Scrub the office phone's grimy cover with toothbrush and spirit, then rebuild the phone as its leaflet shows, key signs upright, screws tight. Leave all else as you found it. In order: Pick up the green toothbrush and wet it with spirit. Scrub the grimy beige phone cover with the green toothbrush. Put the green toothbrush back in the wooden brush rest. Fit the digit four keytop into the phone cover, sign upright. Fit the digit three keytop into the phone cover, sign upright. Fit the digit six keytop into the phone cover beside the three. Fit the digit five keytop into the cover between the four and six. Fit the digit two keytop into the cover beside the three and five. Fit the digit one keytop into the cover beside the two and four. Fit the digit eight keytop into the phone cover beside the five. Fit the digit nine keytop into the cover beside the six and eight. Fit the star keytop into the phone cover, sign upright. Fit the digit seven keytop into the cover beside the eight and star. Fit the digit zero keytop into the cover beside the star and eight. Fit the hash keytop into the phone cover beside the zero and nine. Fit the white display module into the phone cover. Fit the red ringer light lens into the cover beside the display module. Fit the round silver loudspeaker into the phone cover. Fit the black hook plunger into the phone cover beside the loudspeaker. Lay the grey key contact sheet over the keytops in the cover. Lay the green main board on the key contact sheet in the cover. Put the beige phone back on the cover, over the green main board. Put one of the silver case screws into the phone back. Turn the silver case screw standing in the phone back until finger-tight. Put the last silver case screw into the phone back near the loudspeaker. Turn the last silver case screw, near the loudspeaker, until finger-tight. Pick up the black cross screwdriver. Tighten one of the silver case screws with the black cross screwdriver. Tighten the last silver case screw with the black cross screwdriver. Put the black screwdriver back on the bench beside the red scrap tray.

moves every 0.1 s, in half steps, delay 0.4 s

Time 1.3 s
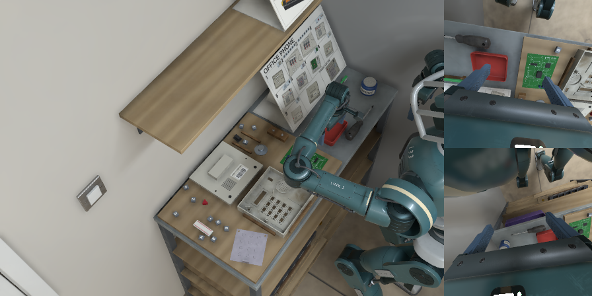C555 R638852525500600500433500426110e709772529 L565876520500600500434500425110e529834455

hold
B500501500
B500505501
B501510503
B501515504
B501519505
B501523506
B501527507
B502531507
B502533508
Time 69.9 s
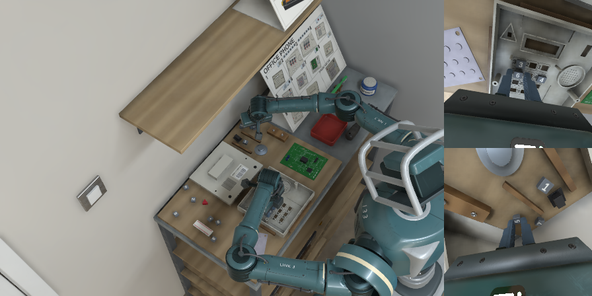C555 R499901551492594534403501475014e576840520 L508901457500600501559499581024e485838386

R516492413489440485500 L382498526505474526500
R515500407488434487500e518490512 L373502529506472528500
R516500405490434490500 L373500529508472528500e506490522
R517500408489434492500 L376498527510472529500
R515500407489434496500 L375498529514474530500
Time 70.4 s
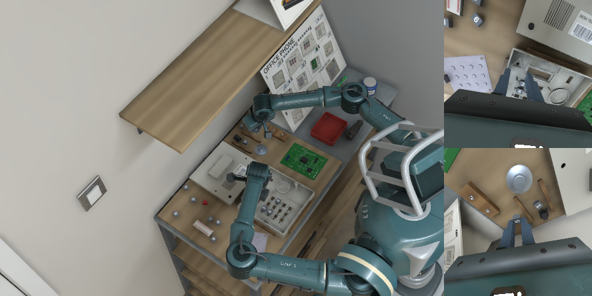C555 R501892538490596525417505445014e581834523 L490894461487599502547504588032e485834386

R515504407490434498500 L380504528515476528500
R515500407490432500500 L386502525513476525500
R517500408491432502500 L417500517510482520500
R517500408491434504500 L450500512507490514500
R515500407492434507500 L476500507
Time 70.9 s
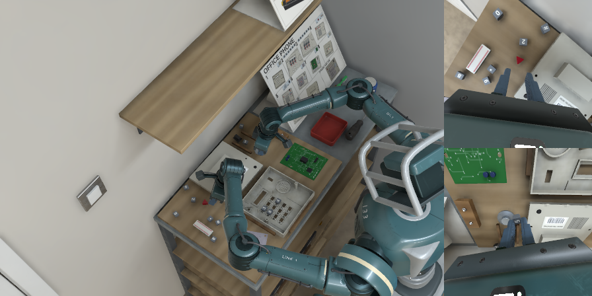C555 R504892512487599508466503406014e584833526 L455894469461592504521504598032e487834392

R515500407492434509500
R515500407493434513500e493508496
R515500409493436515500
R516506413495440515500
R514514423495448513500
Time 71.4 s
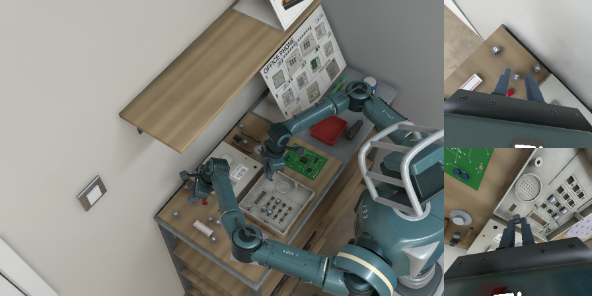C555 R508892489484598492523496403014e585836527 L439894472450586505509500600032e489836399

R509522449496464509500
R503524476497482505500
R502516490
hold
R500500500500500500500
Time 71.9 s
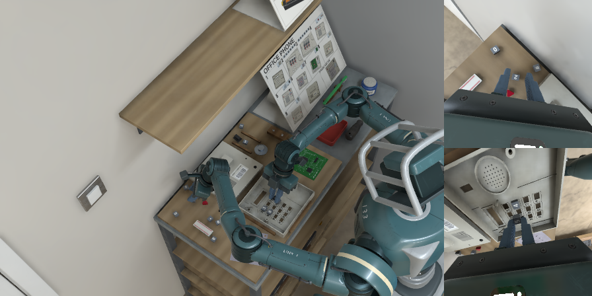C555 R512894464481595475576499435014e582840525 L439894472450586505509500600032e489836399

hold
R498500502
R493502503
R489506502500498500500
R492508500
R498510500
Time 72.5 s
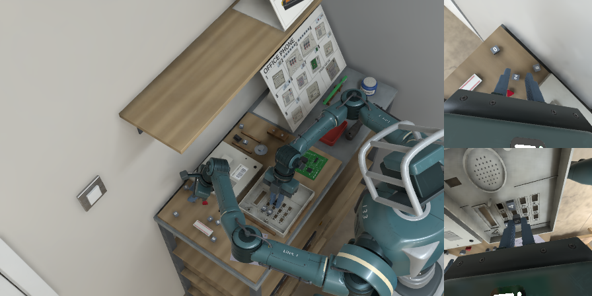C555 R512897462480594473579499439014e582843524 L439894472450586505509500600032e489836399

R500512500
R500512500 L500502500
R500508500 L498514500502500500500
R500504500 L498528498
R500504500 L498530498
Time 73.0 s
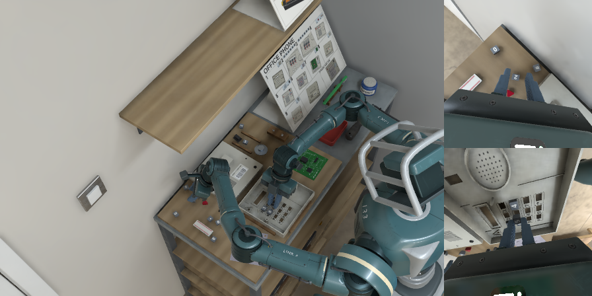C555 R511899462481594473580499439014e581844523 L439894472450586505509500600032e489836399

R500506500 L500524498
R500506500 L500514500
R500508502 L500508500
hold
R500502500502500500510 L500502500500500498482
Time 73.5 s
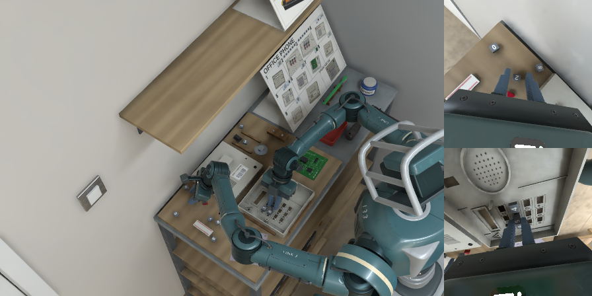C555 R511901462481594473579499439014e581845523 L439899472450586506509499600032e489839399

R500500500502500500507
hold
hold
R500496502 L500496500500502500494
R499482504500498502500 L502480500
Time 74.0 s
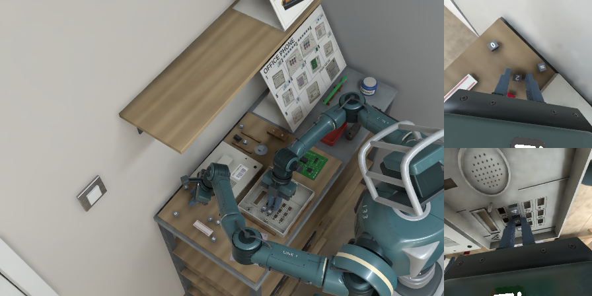C555 R511902462481594473579499439014e581846523 L439901472450586506509499600031e489840399

R496466509502494502500 L504462499496506499500
R490460531511480506500e501466504 L515454497485520495500
R480464555518466512503 L527458497475536491500
R474478576523452515500 L537474498470550488500
R471492588529442516500 L544492497466558485500
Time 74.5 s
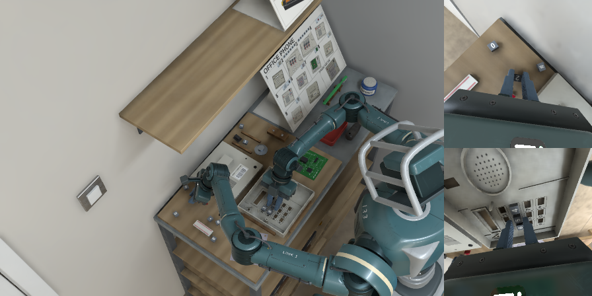C555 R511901463480594474580500440021e581845523 L439900472450587506510498599017e489839398

R470500596534440515500 L544500495467562483500
R468500595534438515500 L546502495467564483500
R468500593534438511500e502488502 L546500495469566481500
R468500595535438509500e502486502 L546500495472566480500
R468500593533438507500e498492500 L544500495476566479500
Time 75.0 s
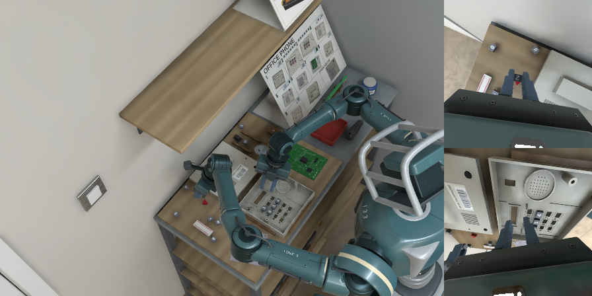C555 R506893479478596483595517473024e583839525 L447891471460591503546518587017e489833398

R468502593534438505500e496494497 L546502495478566479500e502500500
R468502595536438503500 L546500495480566477500e503498507
R468498593536440501500 L546500495480568477500e504500509
R469500590535442499500 L544500495485568476500
R471502580533448499500 L544500495487568475500
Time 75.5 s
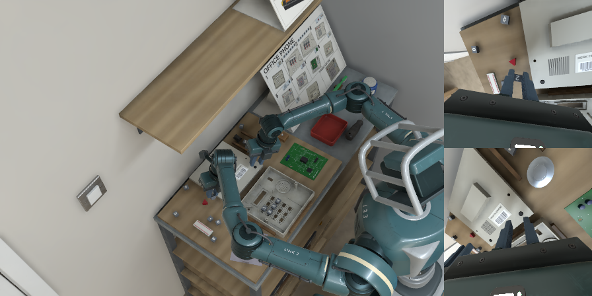C555 R497893505474597499590524536024e584836526 L459891470476597496590523537017e489831399

R480510555523464499500 L544500493489566473500
R491516531513480499500 L546500495491566474500
R496512511 L546500495493568474500
R498504502502498500500 L544500495496568473500
L544500495498568471500
